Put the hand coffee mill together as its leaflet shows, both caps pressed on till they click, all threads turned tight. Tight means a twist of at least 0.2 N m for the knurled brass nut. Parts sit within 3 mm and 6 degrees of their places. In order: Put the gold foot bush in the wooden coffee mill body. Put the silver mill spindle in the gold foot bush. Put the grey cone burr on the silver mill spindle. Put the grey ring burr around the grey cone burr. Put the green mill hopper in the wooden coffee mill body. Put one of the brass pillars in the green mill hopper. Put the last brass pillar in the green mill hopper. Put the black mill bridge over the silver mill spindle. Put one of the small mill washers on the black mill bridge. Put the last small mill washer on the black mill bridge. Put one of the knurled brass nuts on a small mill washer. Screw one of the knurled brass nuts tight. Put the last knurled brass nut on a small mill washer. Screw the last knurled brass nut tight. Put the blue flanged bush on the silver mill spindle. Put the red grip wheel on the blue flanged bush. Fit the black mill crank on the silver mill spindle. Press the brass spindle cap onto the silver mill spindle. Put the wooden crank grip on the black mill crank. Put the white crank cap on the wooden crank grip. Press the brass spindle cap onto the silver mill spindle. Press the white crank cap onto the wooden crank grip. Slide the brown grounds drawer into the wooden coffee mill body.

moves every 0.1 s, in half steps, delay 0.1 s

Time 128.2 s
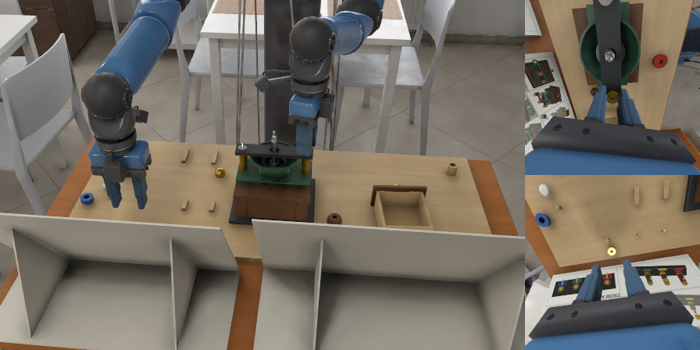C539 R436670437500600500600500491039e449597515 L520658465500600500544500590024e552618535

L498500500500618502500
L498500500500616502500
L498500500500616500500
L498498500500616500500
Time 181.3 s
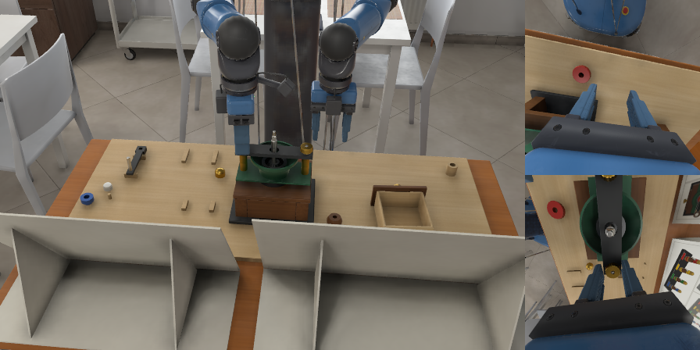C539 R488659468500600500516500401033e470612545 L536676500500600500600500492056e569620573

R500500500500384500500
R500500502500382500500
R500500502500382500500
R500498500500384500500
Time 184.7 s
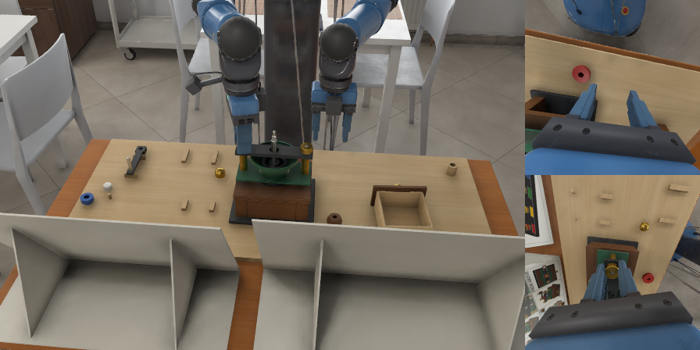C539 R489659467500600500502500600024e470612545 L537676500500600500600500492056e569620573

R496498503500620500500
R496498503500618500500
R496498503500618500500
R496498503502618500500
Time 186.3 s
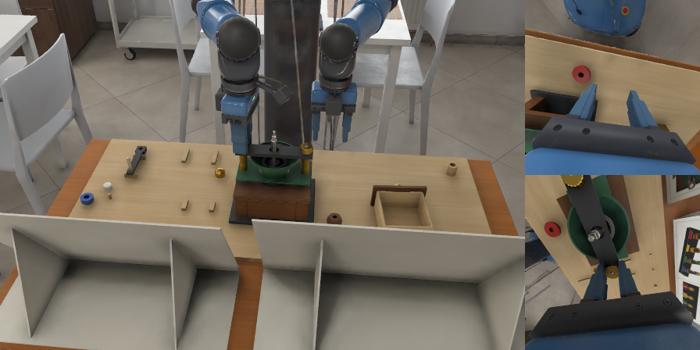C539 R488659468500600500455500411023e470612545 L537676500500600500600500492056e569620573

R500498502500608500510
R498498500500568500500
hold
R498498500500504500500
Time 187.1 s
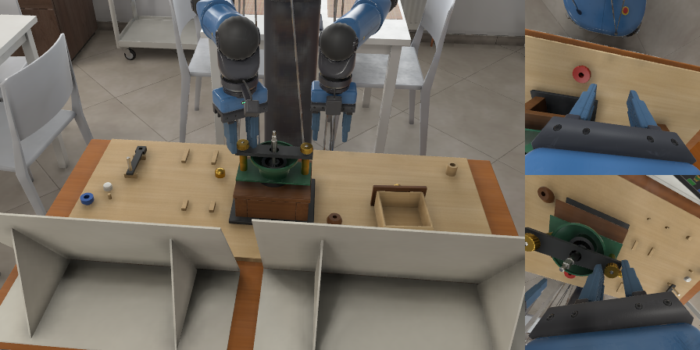C539 R488659468500600500411500455033e470612545 L536676500500600500600500492056e569620573

R502500502500406500500
R500500502500386500500
R500500500500384500500
R500498500500384500500
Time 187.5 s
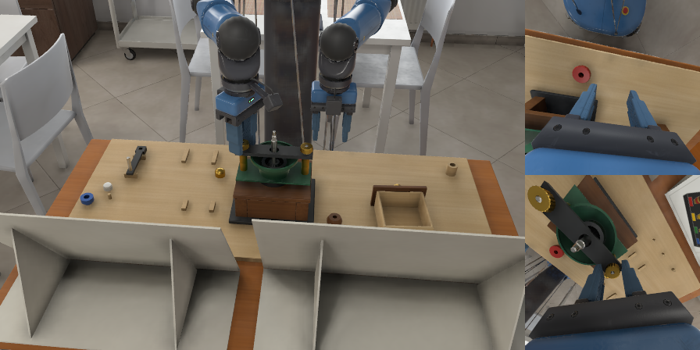C539 R488659468500600500452500412033e470612545 L537676500500600500600500492056e569620573

R500498500500384500500
R500500500500384500500
R500500500500384500500
R500500500500382500500
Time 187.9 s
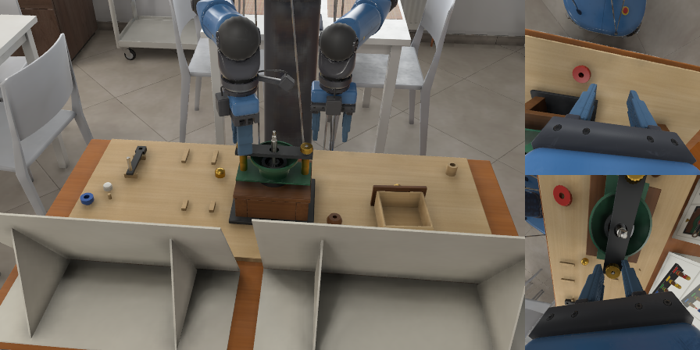C539 R488659468500600500538500407033e470612545 L536676500500600500600500492056e569620573

R500500500500382500500
R500498500500384500500
R500498502500384500500
R500500502500384500500
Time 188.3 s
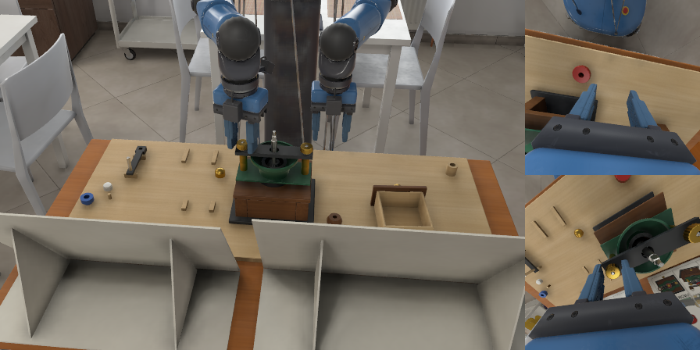C539 R488659468500600500596500471033e470612545 L537676500500600500600500492056e569620573

R500500500500384500500
R500500500500382500500
R498500500500382500500
R498500500500384500500
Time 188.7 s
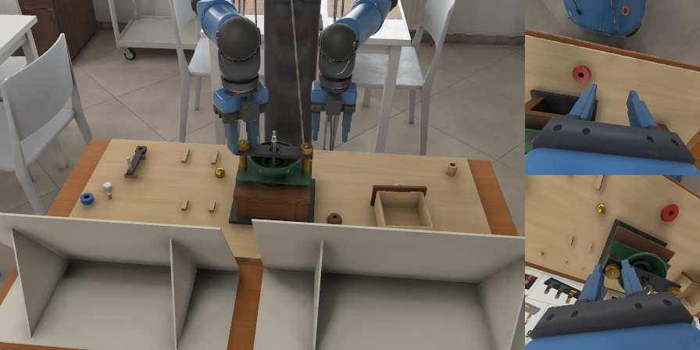C539 R488659468500600500582500557033e470612545 L537676500500600500600500492056e569620573

R500498500498384500500
R500498500498384500500
R500500502500384500500
R500500500500384500500
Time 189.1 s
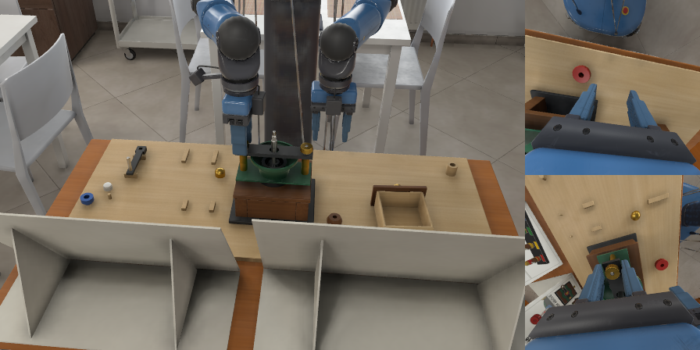C539 R488659468500600500507500600033e470612545 L537676500500600500600500492056e569620573

R500500500500382500500
R500500500500382500500
R500498500500384500500
R500498500500384500500
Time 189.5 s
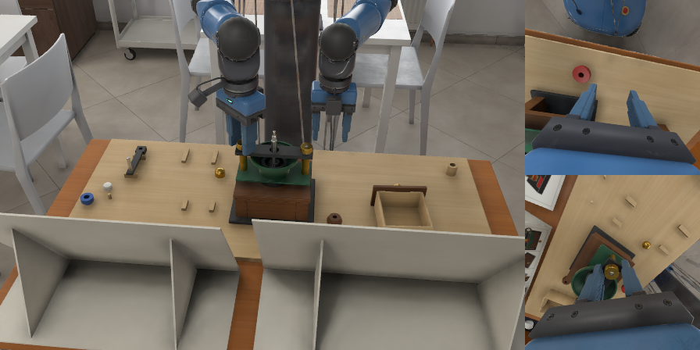C539 R488659468500600500427500568033e470612545 L537676500500600500600500492056e569620573

R500500500500392500467
R500500502500434500500
R500500502500476500500
R500500500
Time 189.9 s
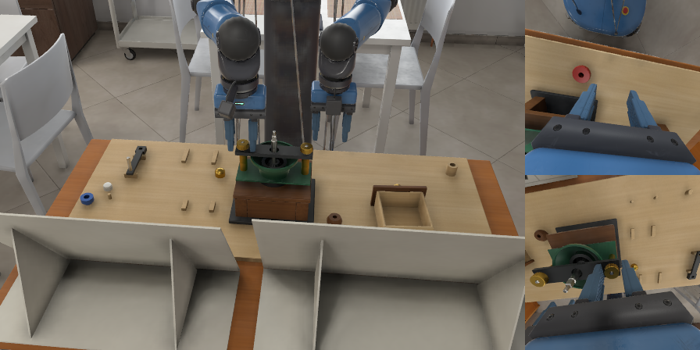C539 R488659468500600500400500502033e470612545 L537676500500600500600500492056e569620573

hold
hold
hold
hold
R498500500500548500500
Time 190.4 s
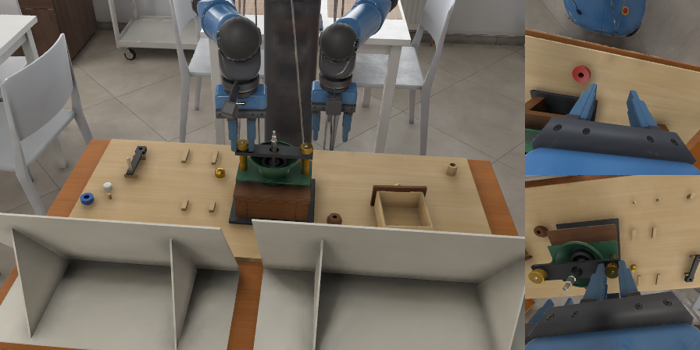C539 R488659468500600500400500500024e470612545 L537676500500600500600500492056e569620573

R498500500500596500500
R498500500500612500500
R498500500500612500500
R498500500500612500500
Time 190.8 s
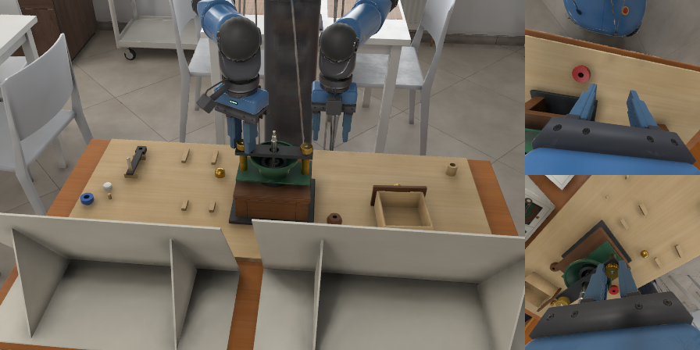C539 R489659468500600500421500562024e470612545 L537676500500600500600500492056e569620573

R496500501500614500500
R496500501500614500500
R496500501500614500500
R496500501500614500500
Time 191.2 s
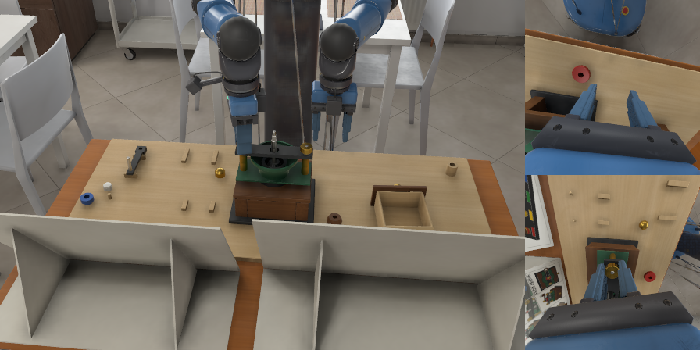C539 R489659467500600500495500600024e470612545 L537676500500600500600500492056e569620573

R496500503500612500500
R496500503500612500500
R496500503502614500500
R496500503502614500500
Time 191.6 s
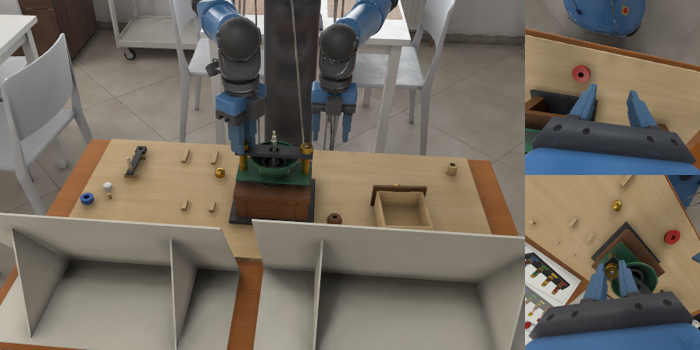C539 R489659467500600499572500570024e470612545 L537676500500600500600500492056e569620573

R497500505502612500500
R497500505502612500500
R497500505502614500500
R499500504502614500500
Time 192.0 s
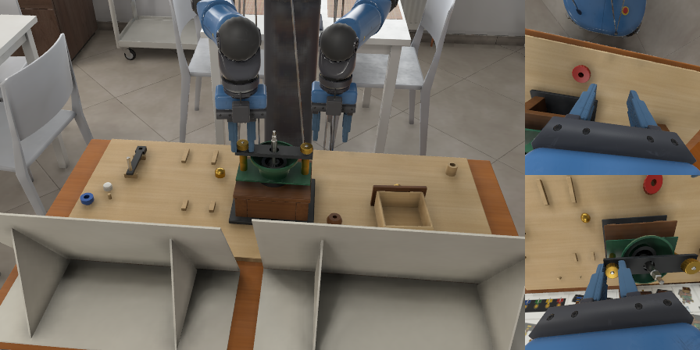C539 R488659467500600499600500492024e470612545 L537676500500600500600500492056e569620573

R499500504502614500500
R499500504500612500500
R499500504500612500500
R499500504502614500500
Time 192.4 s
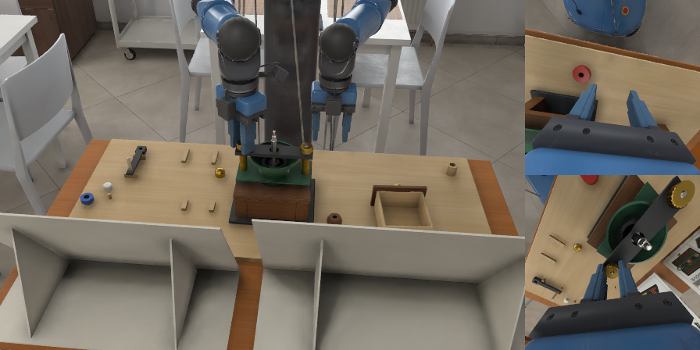C539 R488659467500600500560500420024e470612545 L536676500500600500600500492056e569620573

R498500502502614498500
R498500502500614500500
R498500502500614500500
R500500502500614500500
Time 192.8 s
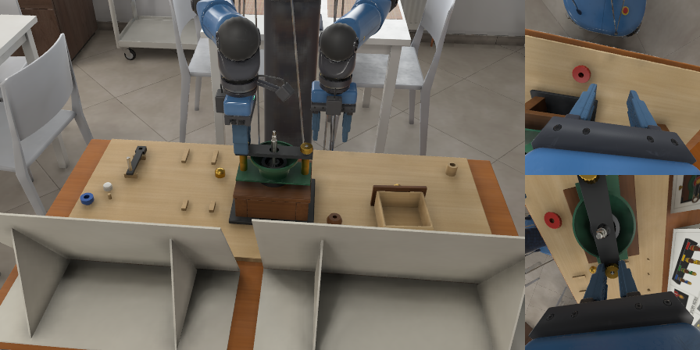C539 R488659468500600500479500402023e470612545 L537676500500600500600500492056e569620573

R500500502500606500500
R500500500500456500500
hold
hold
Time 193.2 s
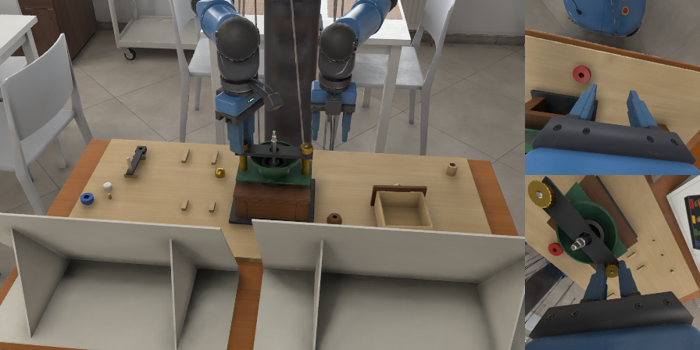C539 R488659468500600500454500411024e470612545 L536676500500600500600500492056e569620573

hold
hold
R502500500500538500500
R502500502500576500500
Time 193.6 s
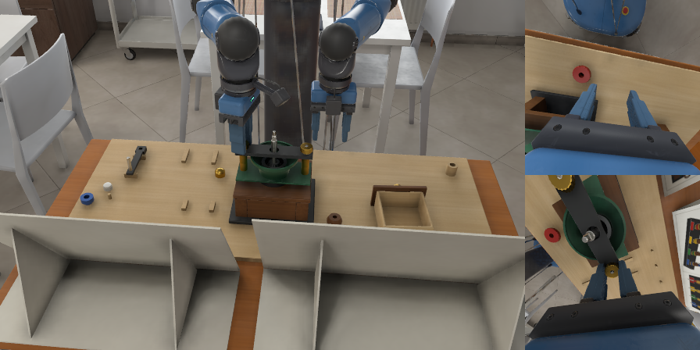C539 R488659468500600500456500410024e470612545 L536676500500600500600500492056e569620573

R502500502500590500500
R502500502500586500500
R502500500500554500500
R502500500500522500500
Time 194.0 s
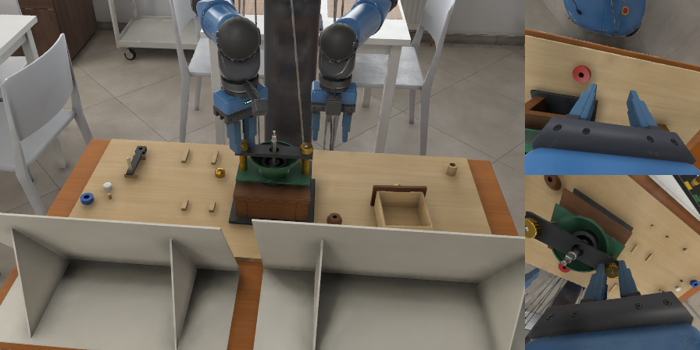C539 R488659468500600500417500445023e470612545 L536676500500600500600500492056e569620573

hold
hold
R500500500500502498510
hold
